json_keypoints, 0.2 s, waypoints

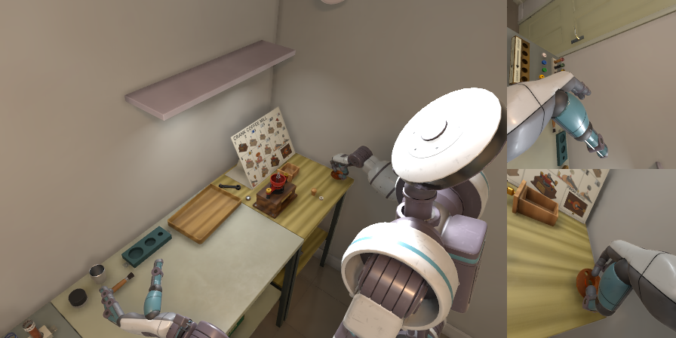R 507 -676 838, 0 -16 -99, 88 -48 7, 14, tips 25 33 134, 26 80 136, 8 55 80. L 540 542 1252, 88 -47 11, -47 -80 36, 119, tips 21 14 152, 30 -130 154, 6 -130 154. Base. Camera 38 754 2001, 46 -63 -63, -79 -62 4
{"right": {"points": [507.5, -656.5, 956.9, 492.2, -667.9, 837.2, 521.8, -684.1, 839.7], "thumb": [24.6, 33.3, 133.8], "index": [25.9, 80.1, 135.7], "middle": [8.4, 55.0, 79.6]}, "left": {"points": [435.1, 598.6, 1238.5, 507.4, 486.4, 1276.3, 573.3, 598.3, 1226.7], "thumb": [21.4, 13.5, 151.9], "index": [29.9, -129.6, 153.6], "middle": [5.8, -130.1, 154.5]}, "base": [0.0, 0.0, 0.000]}

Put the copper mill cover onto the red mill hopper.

{"right": {"points": [514.4, -611.9, 986.8, 515.2, -632.6, 868.2, 533.7, -639.5, 871.2], "thumb": [24.7, 42.1, 130.0], "index": [27.2, 71.1, 132.0], "middle": [8.4, 54.9, 79.4]}, "left": {"points": [434.7, 599.0, 1238.6, 506.9, 486.8, 1276.4, 572.9, 598.7, 1226.8]}, "base": [0.0, -0.1, 0.000]}
